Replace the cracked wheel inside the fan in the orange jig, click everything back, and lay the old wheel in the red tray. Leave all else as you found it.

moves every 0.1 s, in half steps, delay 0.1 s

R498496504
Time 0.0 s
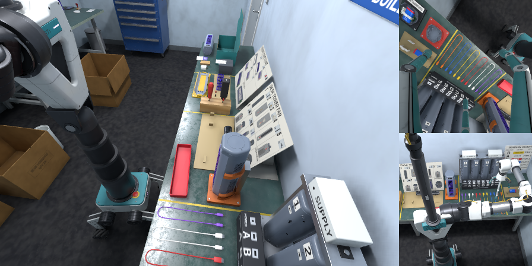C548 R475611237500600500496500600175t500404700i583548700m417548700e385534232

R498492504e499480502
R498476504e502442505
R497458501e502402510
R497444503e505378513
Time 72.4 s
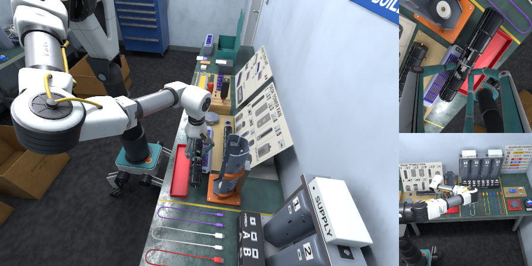C548 R503663361500600498400500503031t500467698i509515696m502515692e435562308

R437526513
R427532515
R429536516
R441538513
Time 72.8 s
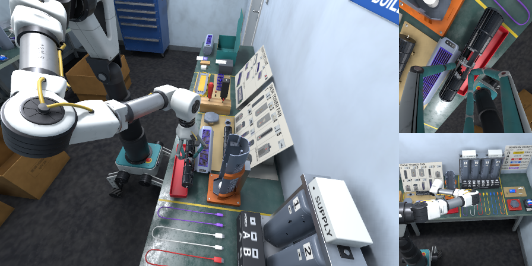C548 R493668363500600498400500503031t500467698i509515696m502515692e430563307

R458538510
R475538506
R487540505
R497538503
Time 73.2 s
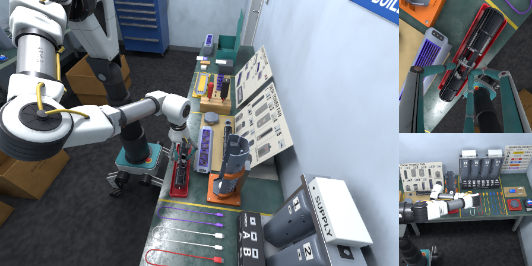C548 R487674364500600498400500503031t500467698i509515696m502515692e427566306

R498536504
R499528502
R497518501
R497508503
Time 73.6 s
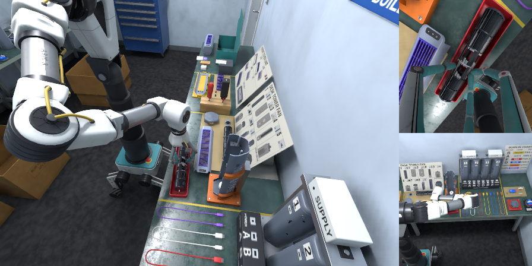C548 R486680364500600498400500503031t500467698i509515696m502515692e427569308

R497504503i475479486m514480490
R498500504t500527493i486486492m504486496
R499498502t500508499i507498500m484498504
Rt500494501i524503503m468507507
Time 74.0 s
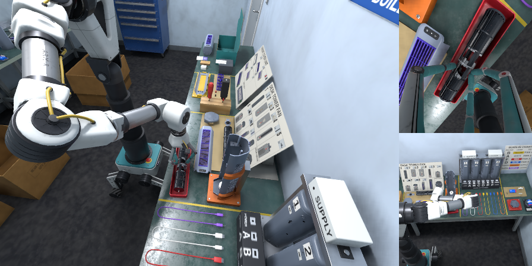C548 R486681364500600498400500503032t500467698i509516696m501516692e428569308

Rt500492502i527504504m464508507
Rt500491502i525507504m468506504
Ri512503501m487501501
Rt500498500i502500500m497499500
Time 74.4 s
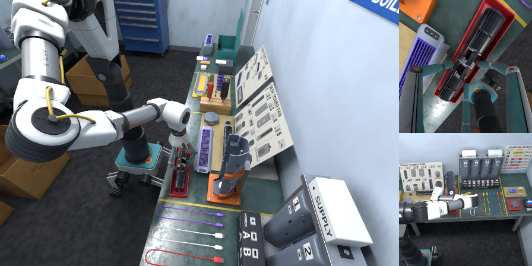C548 R486681364500600498400500503071t500461700i536522700m463522700e428569308

Rt500498500i498498500m502499500
R499496502t500504499i492496499m507497499
R499494502t500499500i498499500m503499500e500490496
hold
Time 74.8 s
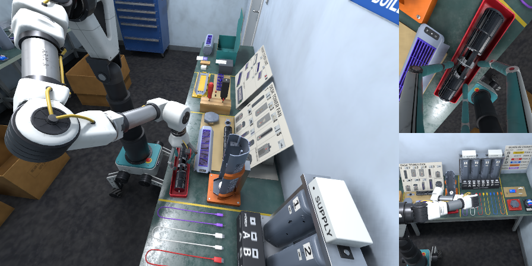C548 R486681364500600498400500503065t500462699i534519699m465520699e427569308

R498494504
R499494502
R499494502
hold
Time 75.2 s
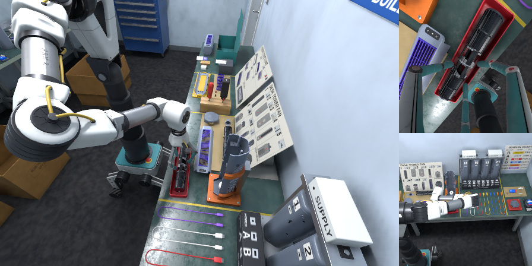C548 R486681364500600498400500503068t500460700i535520700m465520700e428568308

hold
hold
R497488503
R497476503
R498456504
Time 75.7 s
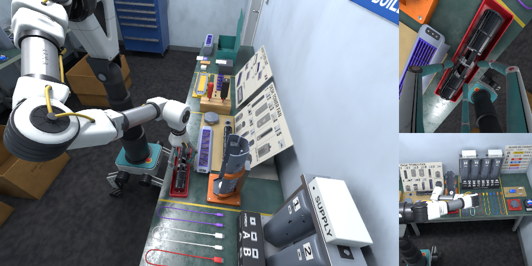C548 R486680364500600498400500503068t500460700i535520700m465520700e428568308

R502438505
R511430509500502500500
R523430517
R544442533500502500500
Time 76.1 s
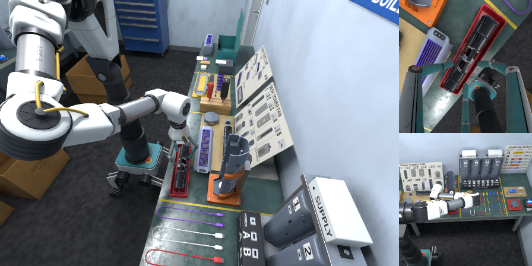C548 R487670365500600498400500504068t500460700i535520700m465520700e427565306

R567454550502504501500
R587468564502504501500
R601476573502504501500
R607484578500504500500
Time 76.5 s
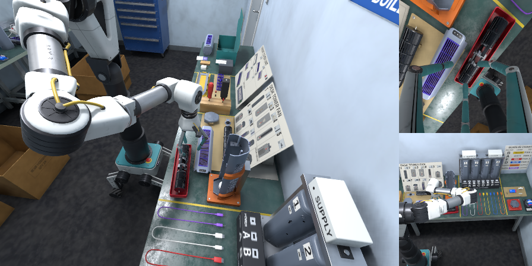C548 R499663373500600499400500506068t500460700i535520700m465520700e435565309

R609490579501506498500e599516567
R609494579501506498500
R607500578
R609506579501504498500
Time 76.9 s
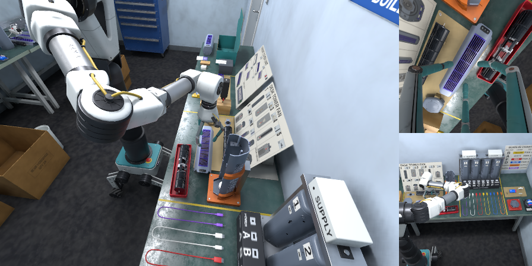C548 R517662385500600500400500509068t500460700i535520700m465520700e452568320

R607512580501504498500
R606514577501504498500
R599514572501504498500
R579510558
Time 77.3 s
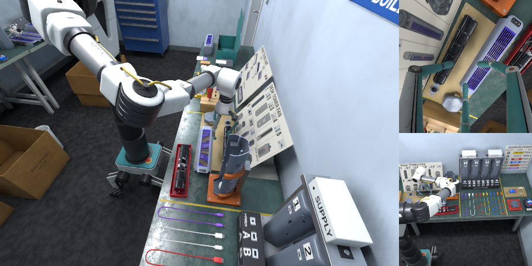C548 R535664398499600500401499511068t500460700i535520700m465520700e467571336

R555506543
R529502524
hold
hold
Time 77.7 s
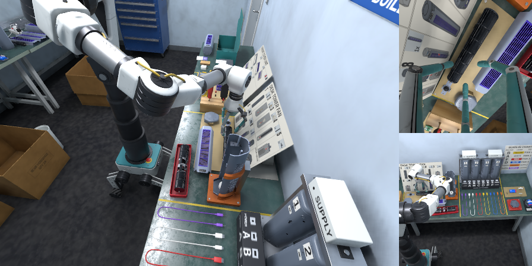C548 R545666404500600501401500512068t500460700i535520700m465520700e475573347

hold
hold
R497506501
R497516501
R498534499
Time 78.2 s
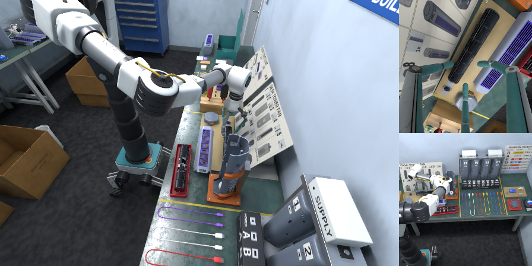C548 R545666404500600501401500512068t500460700i535520700m465520700e475573347

R497550501
R497556501498502499500
R496554498
R498546499
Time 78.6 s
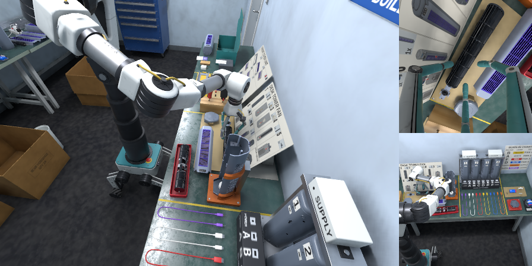C548 R545673404500600501401500512068t500460700i535520700m465520700e474576350

R497536501
R499524502
R499514502
hold
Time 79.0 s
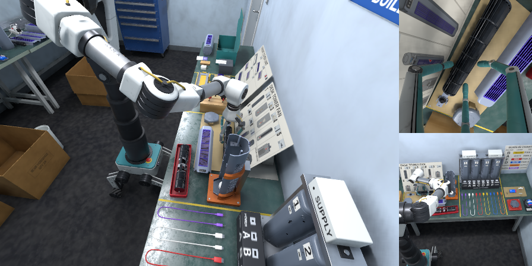C548 R545680404500600500401500513068t500460700i535520700m465520700e474580352

R497502501
hold
Rt500503500i497499500m503499500
Rt500509500i492496500m507496500
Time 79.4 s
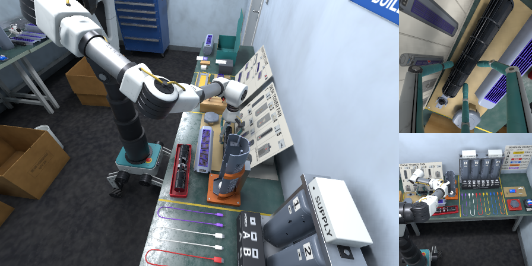C548 R545681404500600500401500513068t500460700i535520700m465520700e474580352

Rt500512500i489494500m511494500
Rt500501500i499499500m501499500
Rt500512497i486490496m515490496
Rt500526492i470481489m530481489
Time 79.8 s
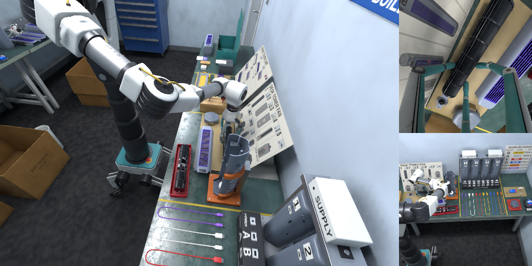C548 R545681404501600500401501513057t500464700i529518700m471518700e474580352

Rt500535488i460475482m540475482
Ri467477485m532477485
Rt500539488i472475486m528475486
Rm522475488
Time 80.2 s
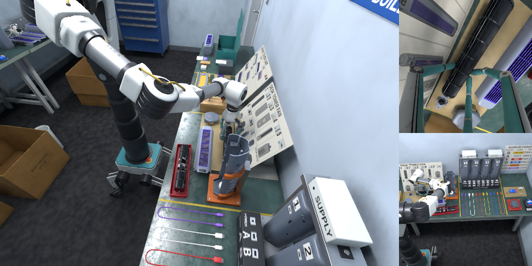C548 R545682404500600500401500513034t500466698i507516694m493516694e474580352

Ri480475488
hold
hold
R499492502
R499488502
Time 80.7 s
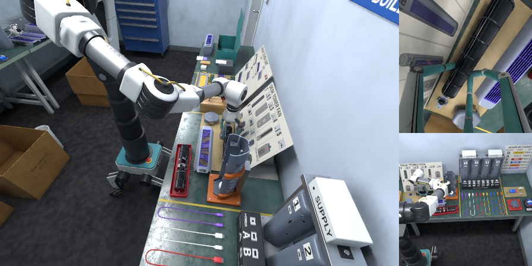C548 R545682404500600500401500513033t500466698i505516694m495516694e474580352

R499478502
R497468501
R497454501
R497440503
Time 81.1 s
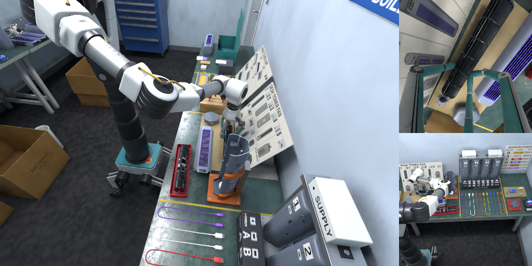C548 R545678404501600500401501513033t500466698i505516694m495516694e474579351

R498432504e508466482
R498430504
R499442502
R499458502
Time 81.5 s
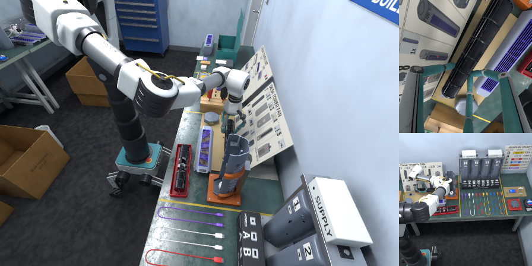C548 R545668404501600500401501513033t500466698i505516694m495516694e474574348

R499476502
hold
hold
hold
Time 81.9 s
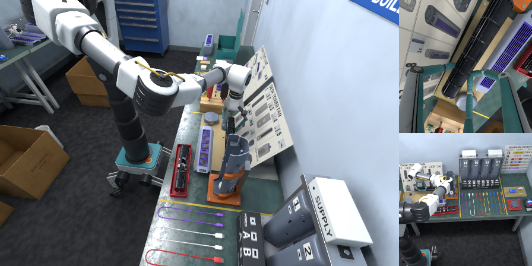C548 R545664404501600500401501513033t500466698i505516694m495516694e475572347

R487492499496496498500
R476488495492492494500
R452480489485486489500
R432474484479482484500
R417470480474478479500
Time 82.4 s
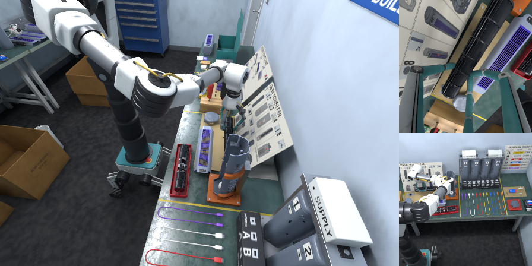C548 R542663403503600496400504509033t500466698i505516694m495516694e473571344

R411466477471474476500
R411468473470474475500
R417472469470472475500
R426478464469474477500
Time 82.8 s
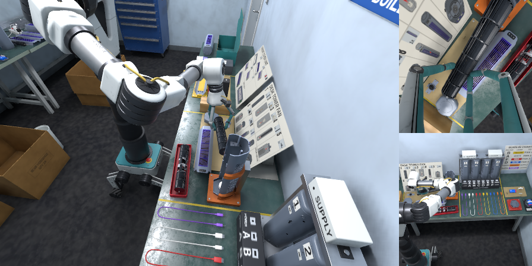C548 R529658398518597483402517494033t500466698i505516694m495516694e467570335

R437482460467474476500
R448486454467474476500
R457490450467472476500
R465494447470472475500
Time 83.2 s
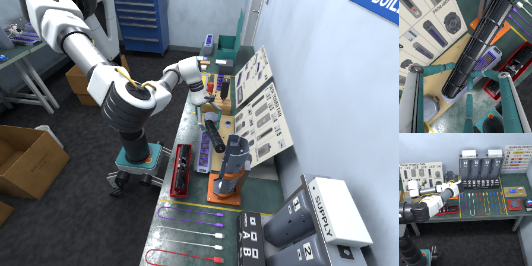C548 R519654390535589470407528475033t500466698i505516694m495516694e462570329

R468496446470472475500
R469496444470474475500
R469496444470474475500
R469498442470474475500
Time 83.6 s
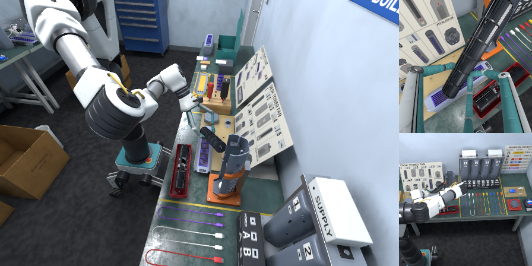C548 R515653380552576462417534455033t500466698i505516694m495516694e456571324

R469498442468472474500
R470498440468472474500e434510461
R470498440468472474500e422516460
R468500439470474475500e414516458
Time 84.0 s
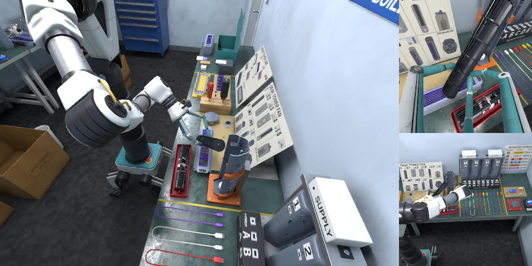C548 R512651370568561459431535437033t500466698i505516694m495516694e448571318

R470500440470474475500e415510461
R476502441470472475500e417504464
R484502440468472474500e423498467
R492506441468472474500e429498472
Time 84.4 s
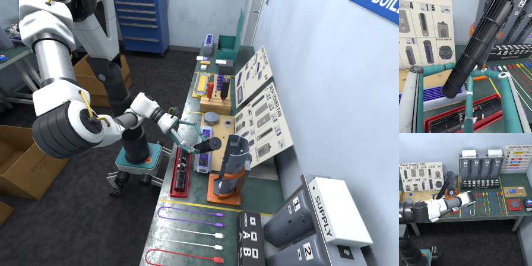C548 R508651359581543461446531422033t500466698i505516694m495516694e434574312

R499508440469472472500e438496476
R507512442470472475500e447498482
R512514440470472475500e456500486
R516514441470472475500e465502490
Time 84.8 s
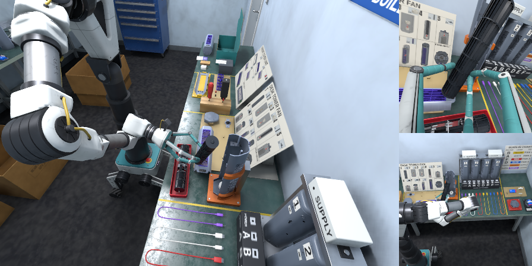C548 R508651350592524469463523410033t500466698i505516694m495516694e424574309

R519516440470472475500
R519514440470472475500
R519514445472474479500
R515510457477480483500
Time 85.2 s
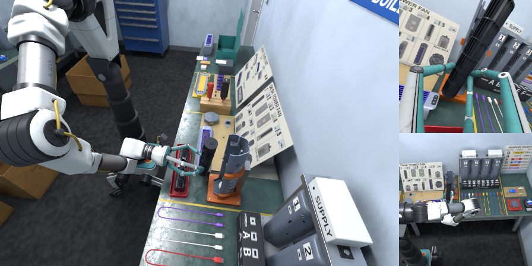C548 R512653340598506481481510402033t500466698i505516694m495516694e420575308

R511506470483486488500
R505502485
hold
hold
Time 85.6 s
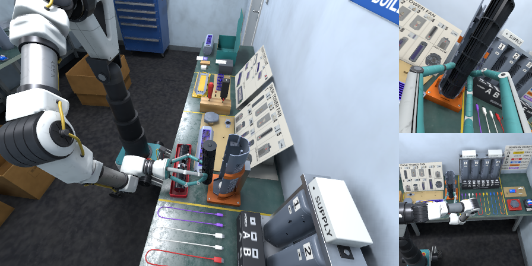C548 R514654334600496491491500400033t500466698i505516694m495516694e421576309

hold
R506496501
R513498500
R529498498
R541502497
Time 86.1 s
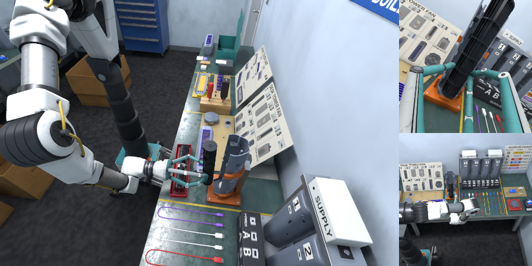C548 R515654334600496491491500400033t500466698i505516694m495516694e422576309

R553502495
R554502496
R553500495
R546500497
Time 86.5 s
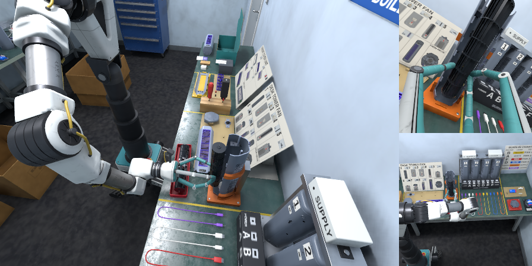C548 R523655333600496491491500400033t500466698i505516694m495516694e425577310

R538500498
R529500498
R522502501
R514504502499500502500
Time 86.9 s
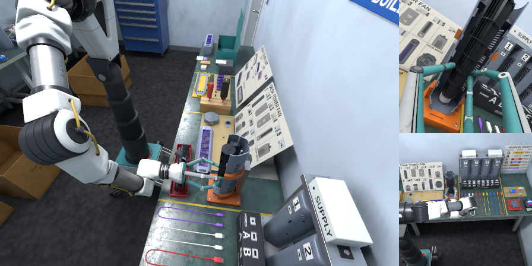C548 R530655332600496491491500400033t500466698i505516694m495516694e428578312

R508508502
R504510502499500502500
R502510501
R501510503499500502500
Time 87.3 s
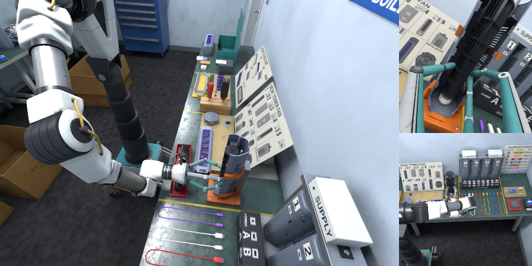C548 R532657332600496491491500400033t500466698i505516694m495516694e429579313

R499510502e510506507
R499510502
R498512504
R498516504
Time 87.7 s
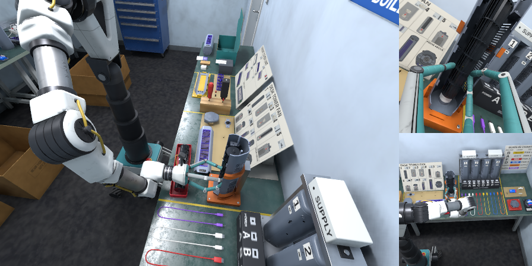C548 R532658332600497491491500400033t500466698i505516695m496516694e430580314

R498518504
R498522504
R498524504
R497528503
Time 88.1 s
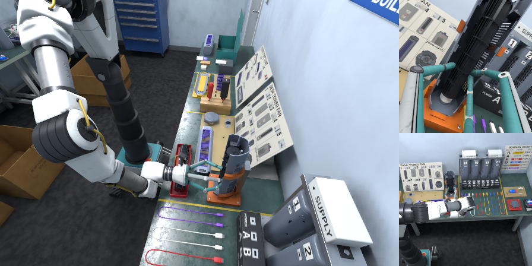C548 R533659332600496491491500400033t500466698i506516695m497516694e431581315

R497528503
hold
R497522503t500538489m515476489
R498518504i479476487m514476489
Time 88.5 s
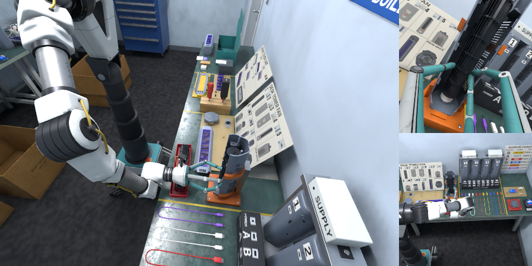C548 R533660332599495491491501400033t500466698i507516695m499516694e431582316

R498510504
R498504504t500537489i480476488m513477490
R497500503
R497498503t500536490i480478489m514480490
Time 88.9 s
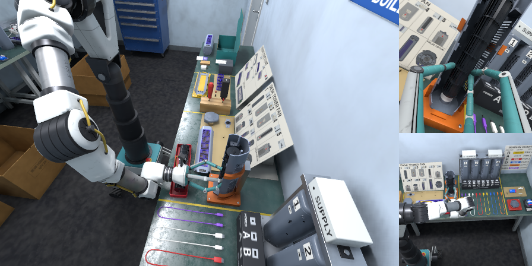C548 R532660332600496491491501400033t500466698i507516695m499516694e431582315

Rt500528494i488483494m507485495
Rt500513499i506493501m490494502
Rt500503501i519500504m478502505
R499500502t500502501i522501505m475503506
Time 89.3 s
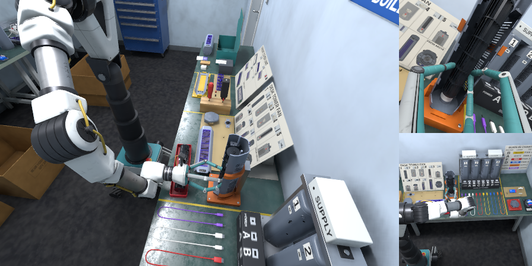C548 R532659332600497491491500400034t500466699i508517695m496517695e430581314

Ri523501504m474502505
Rt500503500i518501503m478502503
Ri519500503m477502503
Rt500504499i521500502m475502502
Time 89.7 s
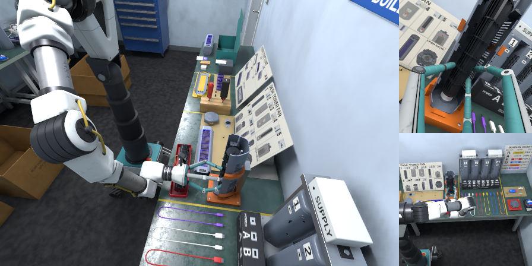C548 R532659332600497491491500400044t500465700i518518698m483518698e430581314

Ri522499502m474501503
Rt500505499i524499502m472501503
Ri525499502m471500502
Rt500506499i525499502m469500502
Ri526499502m467500502
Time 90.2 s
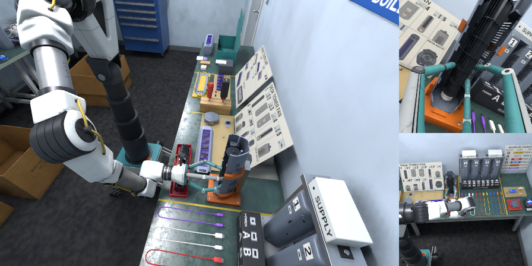C548 R531659332600497490490499400046t500465700i522517699m480517698e430581314

Ri527499502m466500502
Rt500507499i528499502m465500502
Rt500507498i513499500m466501501
Rt500511497i486496497m499493499
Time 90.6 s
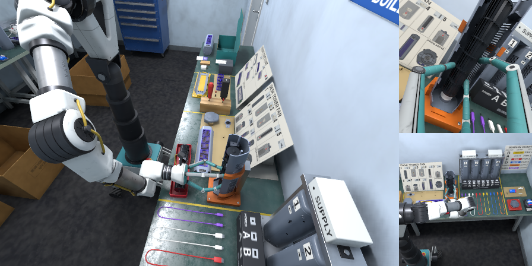C548 R531659332600497491491499400061t500465700i544518701m476516699e430580314

Rt500522494i459486490m521485493
Rt500534490i444477482m538477484
Rt500537488i456477484m539474482
R499500502t500529492i484484494m524478489
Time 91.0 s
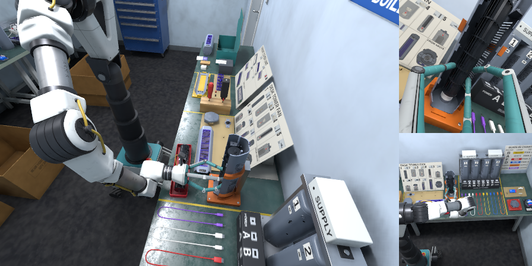C548 R532660332600498491491499400034t500467699i509517693m493517695e430580314

R495500502t500520495i505490501m502484497
R486500502t500515497i511493503m496488500
R472500505t500511498i515496504m491491501
R458496505t500511499i512501504m494498502
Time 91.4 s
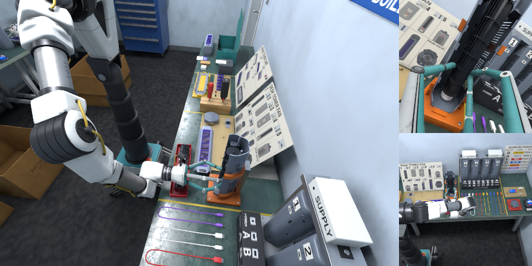C548 R531660332600497491491500400033t500466699i507516693m496516695e430581314

R448490507t500506499i512501503m489501502
R447478505499500502500t500497501i510502503m484504503
R450468504501500503500t500491502i510501502m482503503
R458466505
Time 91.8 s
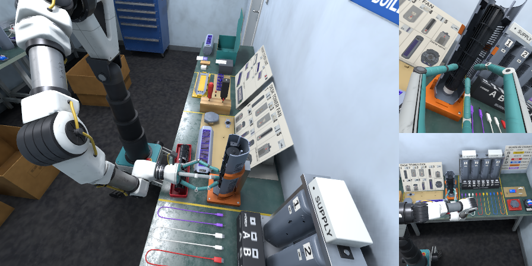C548 R523658333600498491491499400046t500470699i526517699m479517698e426579312

R468470503501500503500t500497500
R479478503
hold
hold
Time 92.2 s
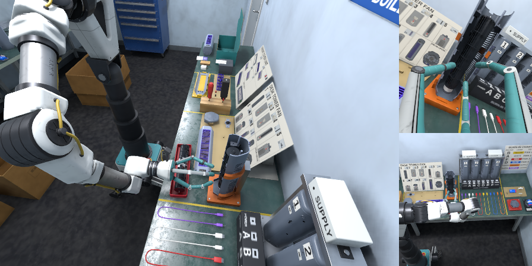C548 R518654333600500491491500400056t500466699i530517699m471517700e421574308

hold
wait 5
R497494512503502503500e504496500
R494490522506506505500
R490484537515514511500
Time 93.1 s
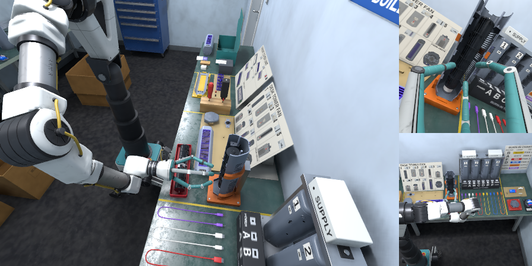C548 R518654333600500491491500400056t500466699i530517699m471517700e421574308

R486480551520520518500
R482476562525524522500
R482472569527526523500
R483474571529528524500
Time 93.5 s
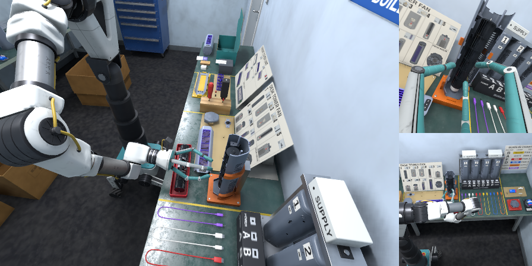C548 R516652340598510482481509402056t500466699i530517699m471517700e420572307

R486474575529528524500
R491478577529528524500e525516513
R499482579529528524500e537522521
R510488584529528524500e550530530
